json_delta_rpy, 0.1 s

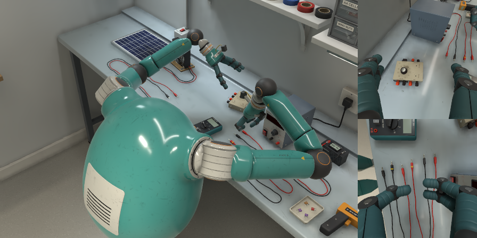R 404 -96 118, 7 30 -95, 98 -18 2, 19, tips 0 -19 130, 12 17 131, -12 17 131. L 586 118 158, 20 -77 -61, -97 -22 -3, 126, tips 0 75 145, 12 -74 147, -12 -74 147. Base. Camera -608 -735 1147, 54 54 -65, 70 -72 -1

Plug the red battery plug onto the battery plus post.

{"right": {"position": {"x": 10.2, "y": 10.5, "z": -13.0}, "rotation": {"roll": -2.8, "pitch": 1.6, "yaw": 0.9}, "grip": 0.11, "thumb": {"thumb_x": 0.0, "thumb_y": -1.5, "thumb_z": 1.9}, "index": {"index_x": 0.0, "index_y": 2.8, "index_z": 0.9}, "middle": {"middle_x": 0.0, "middle_y": 2.8, "middle_z": 0.9}}, "left": {"position": {"x": 5.9, "y": 0.7, "z": -15.0}, "rotation": {"roll": 1.2, "pitch": 0.4, "yaw": -0.2}}}
